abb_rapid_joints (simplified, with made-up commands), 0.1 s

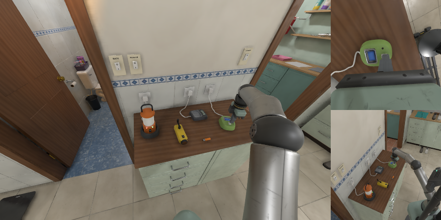R joints -23 46 -6 60 2 73 76, 664 217 918, 3 -3 -100, -85 -53 -1, 0. Torso joints 418. Base. Camera -4 206 1439, 57 51 -64, 67 -75 0
MoveAbsJ [-22.9,46.5,-5.9,59.5,2.1,73.3,76.2], v10, fine, tool0;
g_MoveTo 0.0;
Set_torso [418.3];
Set_base [0.0,0.0,0.0];

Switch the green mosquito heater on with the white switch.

MoveAbsJ [-21.8,45.6,-5.0,62.6,3.7,71.8,75.1], v150, fine, tool0;
Set_base [-0.2,0.0,0.0];
